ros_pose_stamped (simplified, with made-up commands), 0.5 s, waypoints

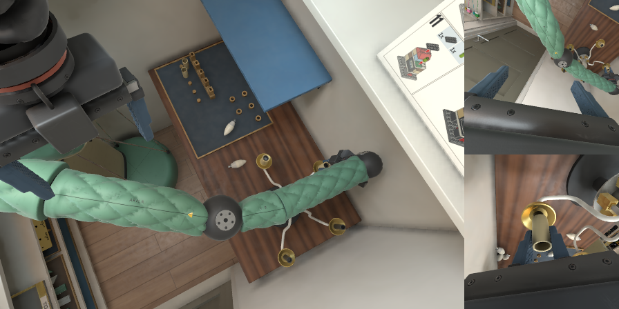R 1009 -247 228, -27 20 -94, -62 -78 1, 28. L 464 -317 933, -6 -28 -96, 83 51 -20, 110. Base. Camera 601 -400 1215, 5 24 -97, 99 -11 2
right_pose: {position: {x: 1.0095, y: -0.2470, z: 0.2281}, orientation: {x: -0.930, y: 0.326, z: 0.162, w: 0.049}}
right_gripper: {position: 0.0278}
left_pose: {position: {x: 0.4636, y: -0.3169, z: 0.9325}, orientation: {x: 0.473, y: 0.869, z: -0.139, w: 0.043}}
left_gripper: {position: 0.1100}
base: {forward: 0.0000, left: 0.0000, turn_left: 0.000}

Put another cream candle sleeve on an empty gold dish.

right_pose: {position: {x: 1.0093, y: -0.2466, z: 0.2117}, orientation: {x: -0.931, y: 0.323, z: 0.164, w: 0.046}}
right_gripper: {position: 0.0438}
left_pose: {position: {x: 0.4640, y: -0.3157, z: 0.9325}, orientation: {x: 0.472, y: 0.869, z: -0.140, w: 0.043}}
base: {forward: 0.0000, left: -0.0001, turn_left: 0.000}
